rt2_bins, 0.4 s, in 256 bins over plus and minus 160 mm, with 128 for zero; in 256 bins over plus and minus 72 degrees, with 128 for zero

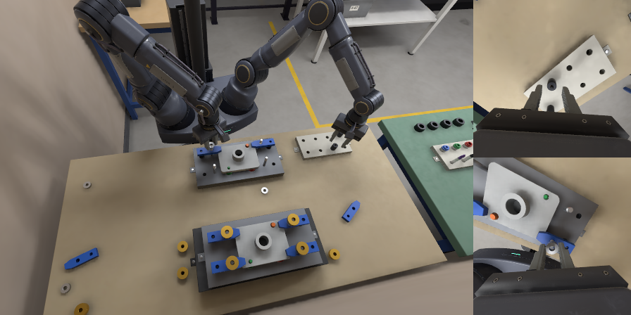R 309 -49 111, 0 0 -100, 37 -93 0, 25. L 429 450 76, 0 0 -100, -81 -59 0, 40. Base. Camera 769 -155 833, -45 21 -87, 34 94 6

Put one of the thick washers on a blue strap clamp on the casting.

0 128 128 121 128 128 128 254 129 128 122 128 128 128 163 128 128 128
